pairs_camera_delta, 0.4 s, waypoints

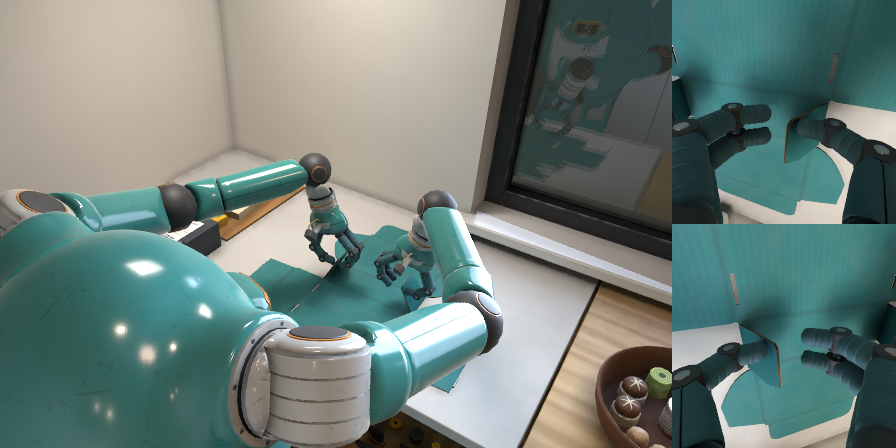R 135 138 1205, -24 71 66, -81 -52 27, 29, tips 0 -24 130, 12 23 131, -12 23 131. L 8 92 1270, 23 88 42, -82 -6 57, 22, tips 0 20 129, 12 -19 130, -12 -19 130. Base. Camera 847, 1 -83 -56

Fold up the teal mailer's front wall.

R: position x=-36 y=+5 z=-13 rotation rx=-1.5 ry=+9.6 rz=-12.2 grip=+2 thumb thumb_x=+0 thumb_y=-1 thumb_z=+0 index index_x=+0 index_y=+1 index_z=+0 middle middle_x=+0 middle_y=+1 middle_z=+0 | L: position x=-50 y=+9 z=-43 rotation rx=+2.5 ry=-19.1 rz=-5.2 grip=+15 thumb thumb_x=+0 thumb_y=+8 thumb_z=+0 index index_x=+0 index_y=-8 index_z=+0 middle middle_x=+0 middle_y=-8 middle_z=+0 | base forward=+0 left=+0 turn_left=+0.0
